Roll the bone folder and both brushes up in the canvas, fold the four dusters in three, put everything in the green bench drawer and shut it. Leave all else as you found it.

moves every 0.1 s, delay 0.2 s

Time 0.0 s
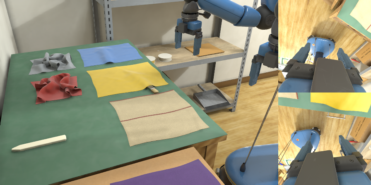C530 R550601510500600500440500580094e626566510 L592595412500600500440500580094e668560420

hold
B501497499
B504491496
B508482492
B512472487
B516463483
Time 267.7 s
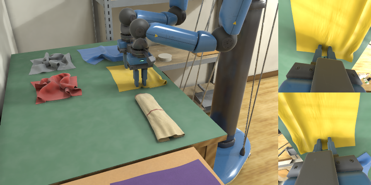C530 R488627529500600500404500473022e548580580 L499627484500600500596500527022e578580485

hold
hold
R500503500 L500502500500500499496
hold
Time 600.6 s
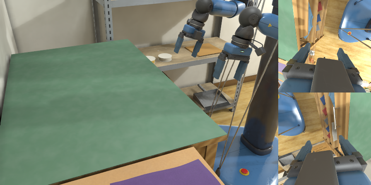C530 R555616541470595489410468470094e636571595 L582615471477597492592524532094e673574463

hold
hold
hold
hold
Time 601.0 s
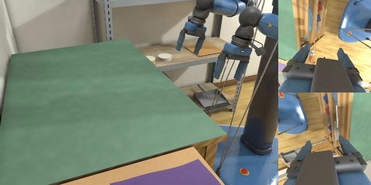C530 R557614542472595490410470469094e636571595 L582615471477597492592524532094e673574463

L500500500
hold
hold
hold
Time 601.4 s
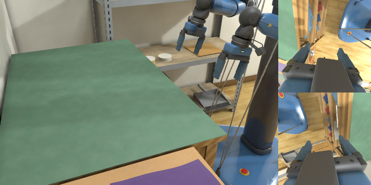C530 R557614542472595490410470469094e636571595 L582615471477597492592525532094e673574463

hold
hold
hold
hold
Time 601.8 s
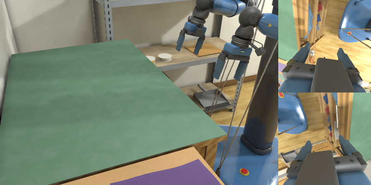C530 R557614542472595490410470469094e636571595 L582615471477597492592524532094e673574463

done
